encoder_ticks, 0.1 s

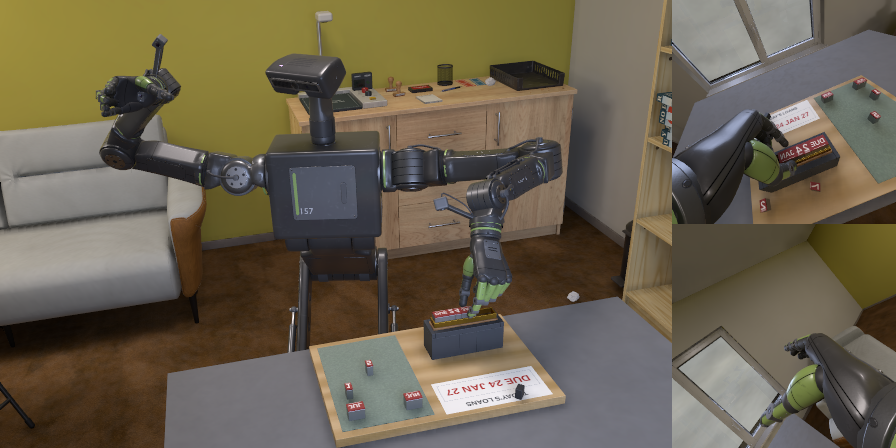R joints 16 102 45 125 67 -62 131, 381 -315 526, 83 55 -2, 54 -81 22, 96, tips 15 -12 123, 21 106 124, 4 106 125, -13 107 122, -28 104 102. L joints 120 73 -113 110 78 -58 65, 509 315 113, 9 -32 -94, -96 -29 0, 14, tips 14 -26 124, 15 -65 125, 7 -44 64, -10 -41 57, -22 -41 52. Torso joints 291. Base. Camera 1630 185 820, -90 -9 -42, -7 100 -6
2227,3211,2564,3467,2815,1343,3543,96,15,-12,123,21,106,124,4,106,125,-13,107,122,-28,104,102,3419,2878,763,3305,2939,1392,2791,14,14,-26,124,15,-65,125,7,-44,64,-10,-41,57,-22,-41,52,291,0,0,2048

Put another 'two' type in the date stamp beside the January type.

2227,3211,2564,3467,2815,1343,3543,96,15,-12,123,21,106,124,4,106,125,-13,107,122,-28,104,102,3427,2876,772,3301,2950,1379,2784,15,15,-26,124,15,-68,125,7,-43,72,-10,-40,64,-22,-40,56,292,0,0,2048
